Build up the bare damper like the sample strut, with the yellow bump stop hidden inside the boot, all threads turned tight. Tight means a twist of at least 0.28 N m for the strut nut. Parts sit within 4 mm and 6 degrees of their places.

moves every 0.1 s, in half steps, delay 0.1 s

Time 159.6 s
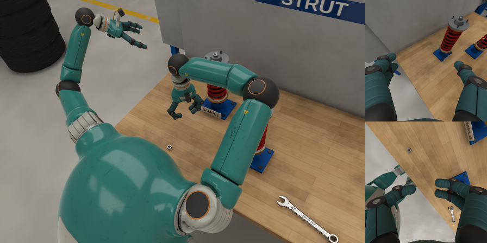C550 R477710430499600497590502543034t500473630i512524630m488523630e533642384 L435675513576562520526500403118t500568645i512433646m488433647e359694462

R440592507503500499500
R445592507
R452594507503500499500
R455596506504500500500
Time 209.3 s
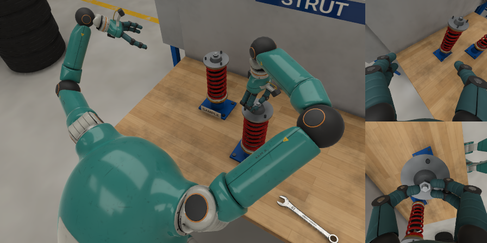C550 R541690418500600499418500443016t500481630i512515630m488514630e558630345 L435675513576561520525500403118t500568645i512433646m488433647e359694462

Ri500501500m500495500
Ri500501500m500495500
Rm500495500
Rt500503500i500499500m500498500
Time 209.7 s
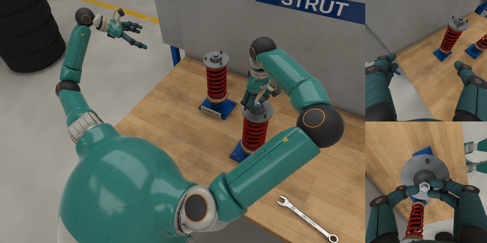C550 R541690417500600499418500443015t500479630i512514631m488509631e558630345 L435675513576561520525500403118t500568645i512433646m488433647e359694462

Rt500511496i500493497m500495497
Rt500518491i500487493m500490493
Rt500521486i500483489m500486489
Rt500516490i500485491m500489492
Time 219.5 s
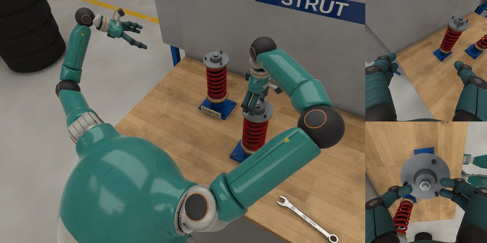C550 R541690418499600499436499423050t500466631i512533632m488532632e558631345 L435675513576561520525500403118t500568645i512433646m488433647e359694462

R500442500
R499442497
R494448490
R488456477
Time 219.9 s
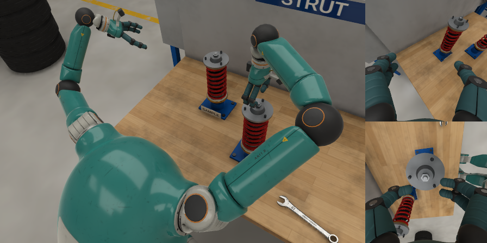C550 R541679417499600500436499423050t500466631i512533632m488533632e556628345 L435675513576561520525500403118t500568645i512433646m488433647e359694462

R480462456
R470470436e502480448
R469476434e503482446
R471484442e504490454
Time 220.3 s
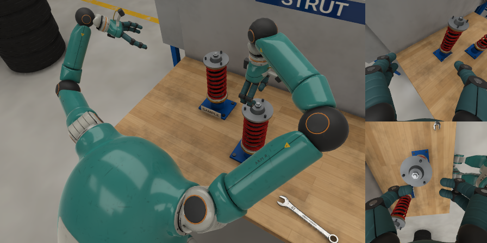C550 R536670409500600500436500423050t500466631i512533632m488533632e556624338 L435675513576561520525500403118t500568645i512433646m488433647e359694462

R478490455
R484494468
R491494483
hold
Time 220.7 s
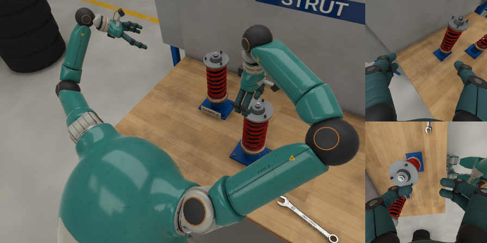C550 R531668398500600500436500423050t500466631i512533632m488533632e557623329 L435675513576561520525500403118t500568645i512433646m488433647e359694462

R500500500
hold
hold
hold
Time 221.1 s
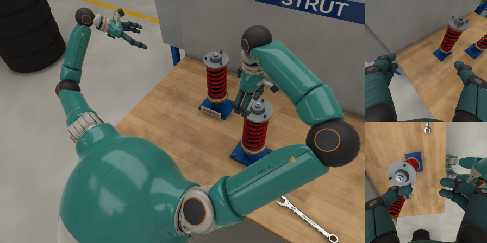C550 R531667397500600500436499423050t500466631i512533632m488533632e557623329 L435675513576561520525500403118t500568645i512433646m488433647e359694462

hold
hold
hold
hold
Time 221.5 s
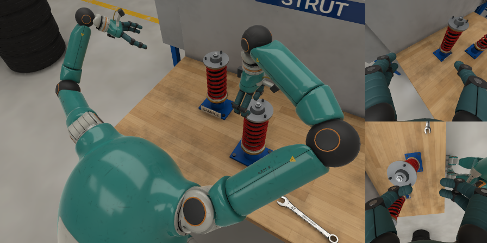C550 R531667397500600499436499423050t500466631i512533632m488533632e557623329 L435675513576561520525500403118t500568645i512433646m488433647e359694462

done
